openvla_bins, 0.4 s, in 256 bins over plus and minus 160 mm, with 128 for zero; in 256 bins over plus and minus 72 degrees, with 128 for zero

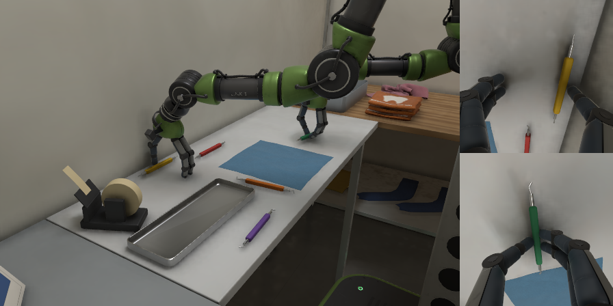R 266 -69 1284, -1 92 40, 69 29 -66, 8, tips 0 -12 145, 12 13 147, -12 13 147. L -163 34 1063, -1 92 39, -83 -23 51, 100, tips 0 60 145, 12 -58 146, -12 -57 146. Base. Camera 470, 1 -92 -39

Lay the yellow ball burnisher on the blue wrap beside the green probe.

128 112 121 128 128 128 0 128 128 128 128 128 128 128 128 128 128 128 128 128 128 128 203 128 128 128 128 128 128 128 128 128 128 128 128
